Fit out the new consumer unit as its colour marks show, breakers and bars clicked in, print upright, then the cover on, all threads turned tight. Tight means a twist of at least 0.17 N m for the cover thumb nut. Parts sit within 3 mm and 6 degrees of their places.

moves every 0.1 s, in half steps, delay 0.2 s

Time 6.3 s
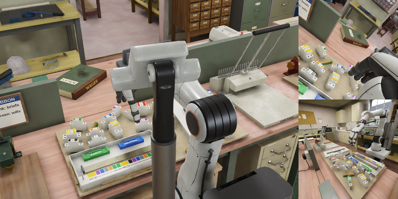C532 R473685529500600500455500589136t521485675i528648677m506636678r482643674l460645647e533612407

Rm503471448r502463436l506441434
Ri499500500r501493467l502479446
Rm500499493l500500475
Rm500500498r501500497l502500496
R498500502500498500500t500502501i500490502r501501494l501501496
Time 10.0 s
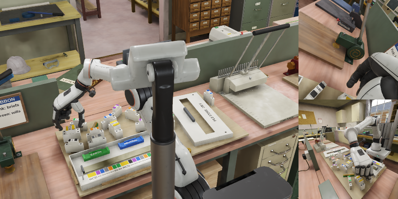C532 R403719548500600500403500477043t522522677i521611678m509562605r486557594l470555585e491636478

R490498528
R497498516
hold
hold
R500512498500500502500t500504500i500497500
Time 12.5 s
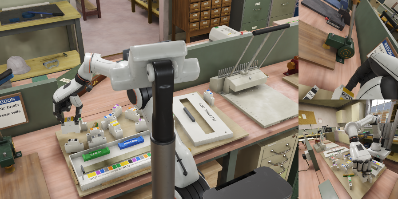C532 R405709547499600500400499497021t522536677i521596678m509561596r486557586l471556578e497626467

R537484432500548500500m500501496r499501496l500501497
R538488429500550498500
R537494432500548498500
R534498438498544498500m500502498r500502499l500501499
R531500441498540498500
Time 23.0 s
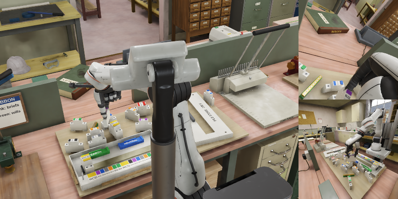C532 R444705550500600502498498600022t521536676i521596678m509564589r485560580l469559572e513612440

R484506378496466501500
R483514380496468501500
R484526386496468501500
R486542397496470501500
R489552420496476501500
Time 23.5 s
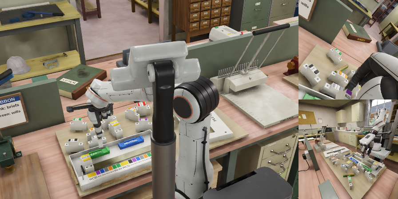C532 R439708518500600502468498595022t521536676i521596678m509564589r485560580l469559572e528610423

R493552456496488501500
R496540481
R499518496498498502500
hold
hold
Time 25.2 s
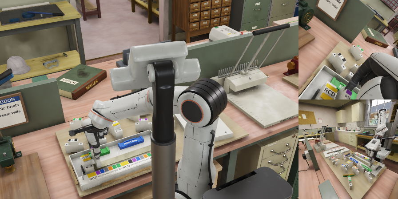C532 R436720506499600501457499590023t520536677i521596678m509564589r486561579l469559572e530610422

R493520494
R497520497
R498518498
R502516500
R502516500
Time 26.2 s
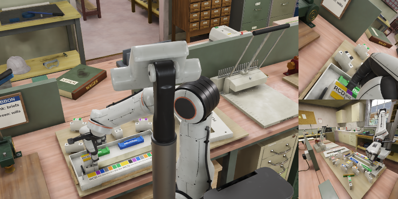C532 R434727504499600501455499589022t519536676i521596678m509564589r486561579l469559572e525610425

R504508499
R504500499
R502492498
R502492498
hold
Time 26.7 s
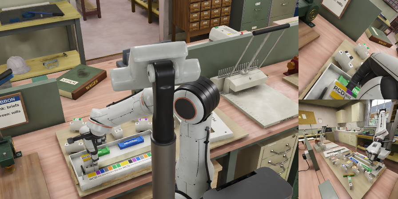C532 R434726504499600500455500589022t520537676i521597678m509564589r486561579l469559572e526610425

hold
Rt501507499i501492499
R502496500t499500500i500499500
Rt500499500i500501500
R502490500t500499500i500502500
R502470500500502500500t500498500i500502500
R502454509500506500500t500498500i500502500
R505456542500524500500t500491500i500507500m500499506r500500504l501498504
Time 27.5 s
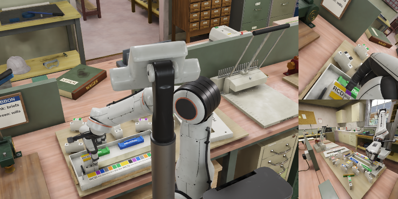C532 R434725504500600501455499589026t520535677i520600678m509564589r486561579l469559572e527610424

R512470576500542500500t501488500i501511500m500499508r500498505l500498504
R514486595500552500500i501509500m500499508r500497510l501497508
R515492601500556498500m499500509l500499505
R514498603500556498500m499500508r500500505
R514500605502558498500m500500507r500500503l501500502
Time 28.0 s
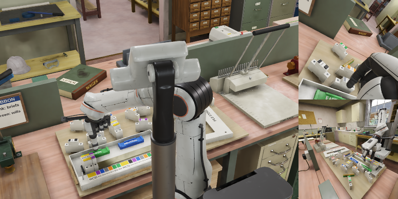C532 R437716523499600500491500600043t521523677i521611678m509562598r486558589l469556580e519610431

R514502603502558498500r500500503l501500502
R515502601502556498500r500500503l501500502
R515502600502556498500r500500502l500500503
R515504600502556498500r500499502
R514504593502552498500
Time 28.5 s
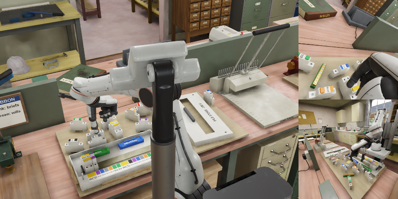C532 R439716548499600500537501593043t521522677i521611678m509562605r486558592l469556582e504615446

R514506587502548498500l501499501
R512508576502542498500
R513510564502536498500
R510510547502526498500
R505510532500516500500
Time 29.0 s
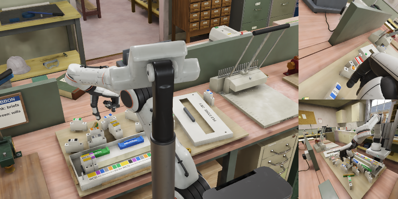C532 R442717572500600500574500567043t521522677i521611678m509562605r486557594l470555585e489630467

R504506517500508500500
R503502505
R500498498502500500500
hold
R502502498t500504500i500497500
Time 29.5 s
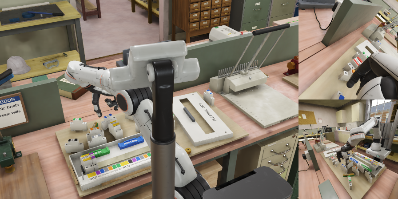C532 R443719578500600500581500558043t521522677i521611678m509562605r486557594l470555585e484638475

R502514498t500506500i500494500
R500528498
R500534498502500500500t500505500i500494500
R500530498t500505500i500494500
R500516498t500505500i500494500
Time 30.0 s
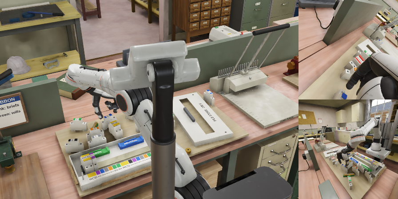C532 R443725578500600501581500558035t521528677i522605678m509562605r486557594l470555585e484639476

R502510498t500505500i500494500
Rt500505500i499494500
Rt500505500i499494500
Rt501500500i500497500
Rt501505498i501493498m500500499r500501499l500500499
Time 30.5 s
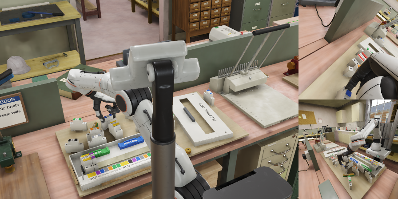C532 R443727578500600501581499558025t521534677i521598679m509562605r486557594l470555585e484639476

Rt501511497i502488497m500499495r500500496l501500496
Rt501517496i502485496
Rm500500495r500500496l501501496
Ri502485496m500500495r500500496l501501496
R502496498r500500496
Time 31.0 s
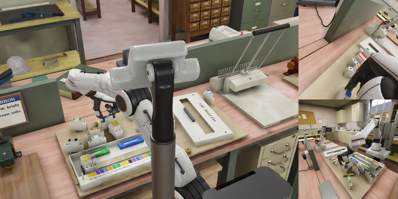C532 R443727578500600501581499558022t521535676i522595678m509562601r486557591l470555581e484639476

Rm500500496r500501496l500501497
Rm500500496r500501496l500501497
hold
Rm500500496r499501496l500501497
hold
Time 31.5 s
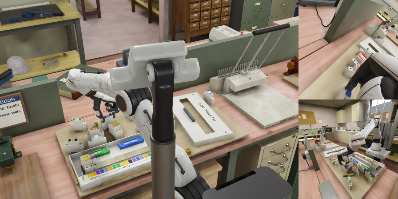C532 R443727578500600501581499558022t521535676i522595678m510562594r486557584l470557576e484639476

R503482497m500501497r499501497l500501498
R503456497500502500500
R501428484500510500500m500502498r500502498l500501498
R500410463500524500500
R498414442500540500500
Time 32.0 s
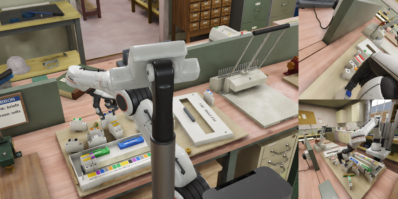C532 R443719576500600501583499556023t521535676i522595678m510563590r486559581l469559573e484638475

R500436424498552500500r500502499
R498464416498560500500
R498484414498562500500
R499496412496562499500
R501500410496562499500
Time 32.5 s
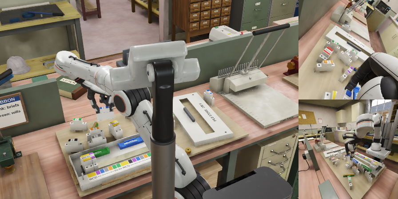C532 R442704557499600503599500512024t521535676i522595678m510564589r486561579l469559572e482637472

R501502412496562499500
R501504412496560501500
R501506412496562501500
R503508413496562501500
R503514413496562501500
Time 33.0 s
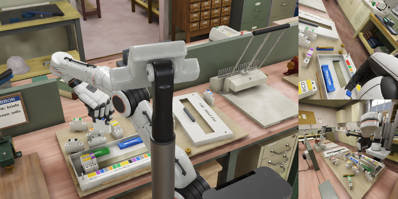C532 R441704534499600503590502456024t521535676i522595678m510564589r486561579l469559572e482635469

R503518411496562499500
R504526417496556501500
R503536421496554501500
R504544437496544501500
R502550462496528501500
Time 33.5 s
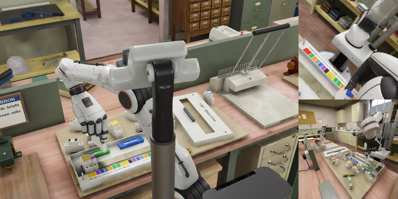C532 R441709514500600503559502419024t521535676i522595678m510564589r486561579l469559572e488629464

R502540480497514503500
R504518493
R503502497
hold
R502498498
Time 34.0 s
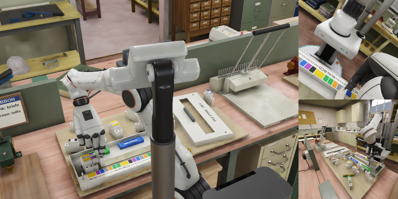C532 R441719507500600501543501410024t521535676i522595678m510564589r486561579l469559572e491626462

R500502498498500500500
R494510499496500501500
R490518498496500501500
R491520496
R495520495
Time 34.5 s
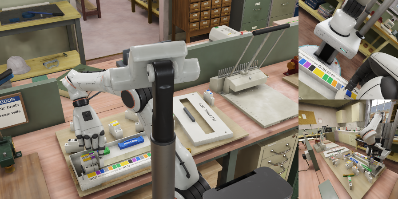C532 R440721507500600498543499410024t521535676i522595678m510564589r486561579l469559572e489628464

R500518498
R502516498
R502516498
R502516498
R502520498
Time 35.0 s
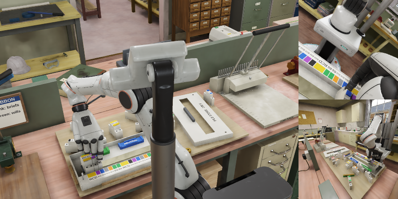C532 R439726506500600498543499410023t521535676i522595678m510564589r486561579l469559572e488629465

R502526498
R504530499
R504526499498498500500
R502514500
R502504500
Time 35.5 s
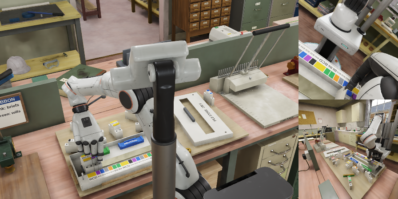C532 R439727506499600499543500410023t521535676i522595677m510564589r486561579l469559572e488629465

R502494498
R502490498
hold
hold
R504494499t501511498i502489497
R504496499t500504499i500496499
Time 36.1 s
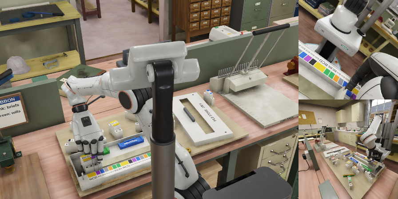C532 R439726506500600498544499410024t521535676i522595678m510564589r486561579l469559572e488629465

R502494498t500499500i500501500
R502488500t500499500i500501500
R502468502500496500500t500499500i500502500
R503450507500490500500t500498500i500502500
R500456520500470500500t500494500i500507500m500499502r500499502l500499502
R496474536500450500500t500489500i500512500m500499508l501496504
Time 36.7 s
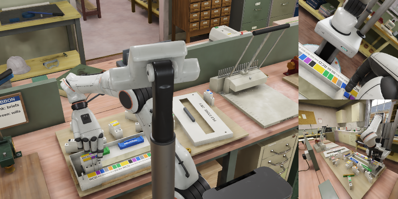C532 R438722507499600499545499411026t521533676i521597678m510564589r486561579l469559572e488628464

R494490544500440498500i500511500r500497509l500499506
R494494544502438498500m499500509r500498506l502497506
R494496544502438498500m499500508r500496506l501499508
R496498544502438498500m499499507r500498505
R496500544502438498500m500499505l500501504
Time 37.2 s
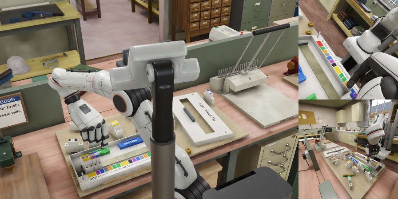C532 R437716517499600498582500442043t521522676i521610678m509563599r486558587l470556579e483632465

R496500546502436498500r500500503l500500502
R496500544502438500500r500501502
R496502544504438501500r500501502
R494504544504438501500
R495506542502442500500
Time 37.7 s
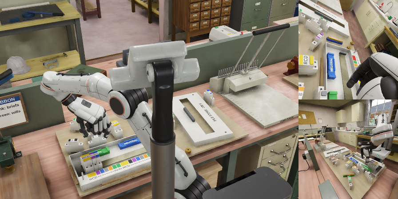C532 R435716531500600499600500502043t521522676i521610678m509562605r486557593l469555584e481631462

R497510532502454502500
R499514522502468502500
R500508510504484501500
hold
R502500498502498500500
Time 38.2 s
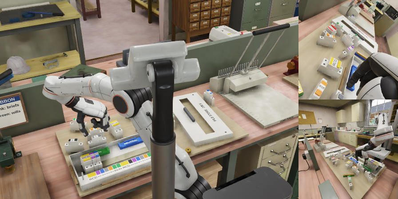C532 R434719538500600499593500538043t521522676i521610678m509562605r486557593l469555584e483628459

hold
R502498500
hold
R502500498t500504500i500498500
R504516499t500506500i500495500
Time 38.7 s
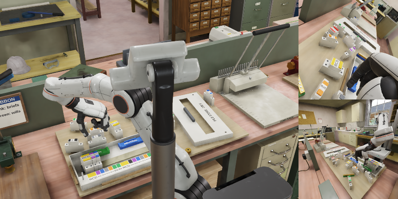C532 R434719538500600500592500538043t521522676i521610678m509562605r486557593l469555584e484628459

R502528500
R502532500502502502500t500505500i500495500
R502526498t500504500i500495500
R504516499t500504500
R502508498t500504500i500495500
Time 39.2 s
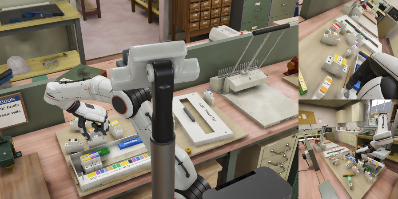C532 R434726539499600501593501538033t521529676i522604678m509562605r486557593l469555584e483629460

R502502498500500500500t500504500i500495500
hold
R502498500t500503500i499495500
Rt500503500i499495500
Rt500503500
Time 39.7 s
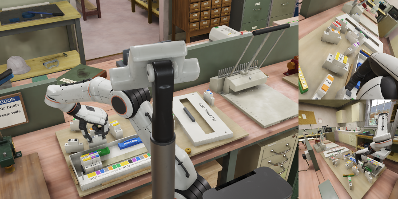C532 R434727538499600501593500538026t521533676i522599678m509562605r486557593l469555584e482629460

Ri501497499
R502494498t501508499i502491498m500500497r500501497l501501497
R502472498t501514497i502486496m500499495r500500496l501501496
R505446497500504500500t501515497r500500496
R507422485500520500500t501516497i501485497m500500495r500500496l501501496
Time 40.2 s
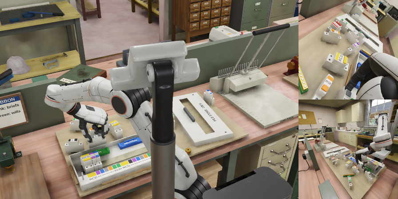C532 R434725538499600501593500538023t521535677i522596678m509562603r486558591l470556582e483629460

R511414476500536500500m500500495r499500496
R514426466498548500500r499500496l501501497
R516452463498556500500i502485496m500500496r500501496l500501497
R517474461498560500500m500500496r500501496l500501497
R519484459498560500500
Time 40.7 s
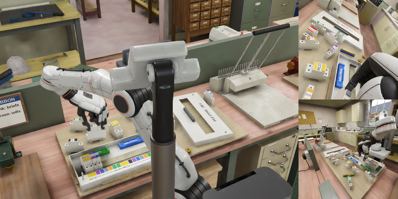C532 R436707532499600501600501505022t521535677i521596678m509561596r486557585l470557577e484628460

R519492459496560499500m500501496r499501497l500501497
R517498459496558499500
R519502461498558500500
R519506461498558500500m500502498r500502498l500501499
R519512459498560500500
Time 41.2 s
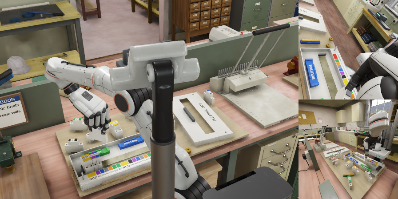C532 R440704521499600501587501451022t521535677i521595678m509562590r486559581l469559573e485629463

R520520457496560501500
R519532461498556502500
R516542465498550502500
R512550474498536502500
R507548485498520502500
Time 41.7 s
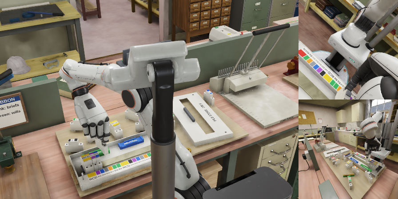C532 R444712511500600501551501414023t521535677i521595678m509564589r486560579l469560572e491626462

R506528493
R505510497500502502500
hold
hold
R496504499
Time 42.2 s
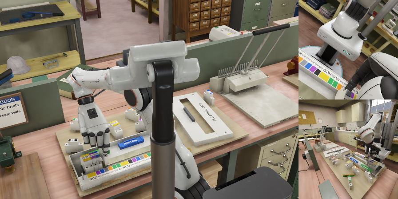C532 R445719509500600500543501410023t521535677i521595678m509564589r486560579l469560572e492625463

R491512496500500502500
R491518494
R495520495
R498518498
R500518498
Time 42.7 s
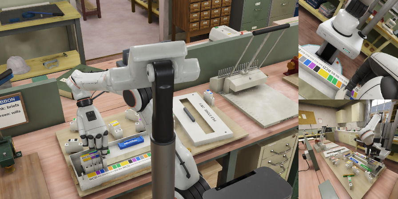C532 R443722509499600500543501410023t521535677i521595678m509564589r486560579l469560572e491627464

R500516498
R502514498
R502516498
R502522498
R502526498
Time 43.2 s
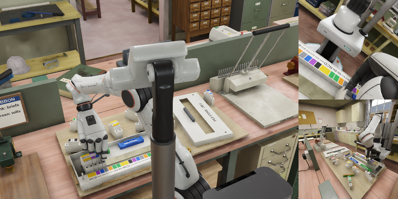C532 R443726508499600500543501410023t521536676i521596678m509564589r486560579l469560572e490627464

R502526500
R502516500
R502504500
R502494500
R502488500
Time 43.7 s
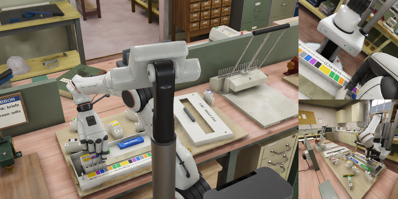C532 R443726508499600500543501410023t521535677i521596677m509564589r486560579l469560572e490628465

hold
R502490498
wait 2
R502492500t501511498i502488498r500501500
R502494500t500504499i500496499
R502492500t500499500i500501500r500499500
R502486500t500498500r500499500
R502468502500496500500t500498500i500501500
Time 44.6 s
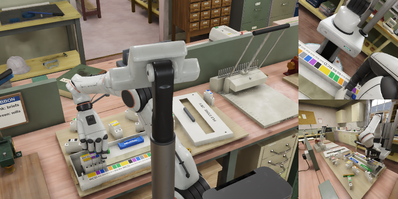C532 R443726508499600500543500410024t521535677i521597678m509564589r486561580l469560572e490627464

R500454508500490500500t500497500i500501500
R494460529500472500500t500494500i500505500m500499503r500500502l500499502
R487476550500452498500t500490500i500511500m500499508r500497504l500500504
R483490560500440498500t500490500i500511500m500499508r500498508l500498505
R483496560500438498500m500500509r500499506l501497508
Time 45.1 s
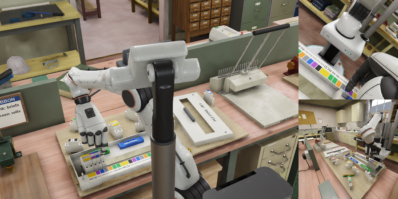C532 R441717513498600500556501417031t521530677i521601678m509564590r486559581l468559573e487629465

R484498562502438498500m500500508r500500504
R484500562502438498500m500499507r500500503l501500504
R484502564502436498500r500500503l501500502
R482502564502438498500m500499502r500500503l501500502
R482502564502438500500r500500503
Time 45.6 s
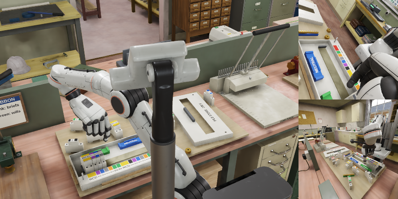C532 R436716530499600499592501461043t521522677i521611678m509562604r486557589l469557582e479637469

R484502562504438501500r500500503l500499502
R484504562504438501500
R484506556504444501500
R486512544504456501500
R491514531504466501500
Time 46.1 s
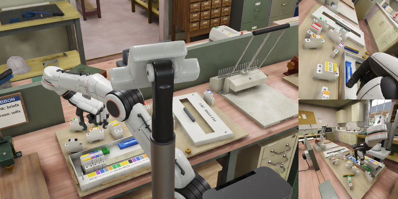C532 R432717547500600498599501516043t521522677i521611678m509562605r486557593l469555585e477639469

R497508516
R501502504502494502500
R502500500
R502498498502500500500
hold
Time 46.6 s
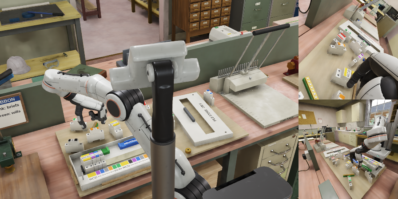C532 R429719552499600499593501536043t521522677i521611678m509562605r486557593l469555585e477638468

hold
hold
hold
R504500501
hold
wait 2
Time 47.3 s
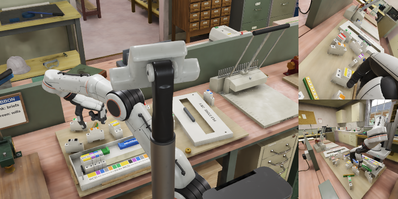C532 R430719553499600500593501536043t521522677i521611678m509562605r486557593l469555585e477638468

R503514497t500504500i500497500
R503530497t500506500i500494500
R503534497t500506500
R502528498t500506500i500494500
R502518498t500505500i500494500
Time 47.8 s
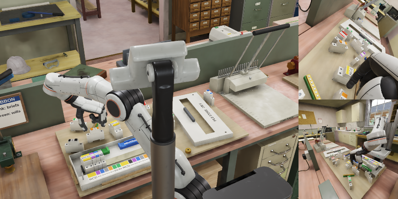C532 R430724552500600500593500536036t521526677i521606678m509562605r486557593l469555585e477639469

R502508498t500505500i500494500
R502502498t500505500i500494500
Rt500505500i500494500
Rt500505500i500494500
Rt500501500i500498500
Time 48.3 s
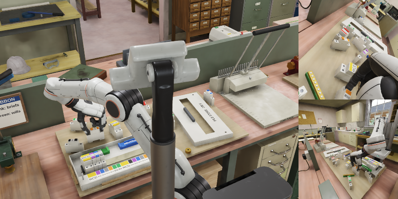C532 R430728552499600500593501536025t521534677i521598678m509562605r486557593l469555585e476639469

Rt501506498i501493498m499500499r500500499l501500499
Rt501512497i501488497m500500496r500500496l501501496
R502492498t502516496i502484496m500500495
R502470498500498500500t501516497m500500495r500500496l501501496
R505446495500494500500m500500495r500500496l501501496
R510426484500482500500m500500496r499500496
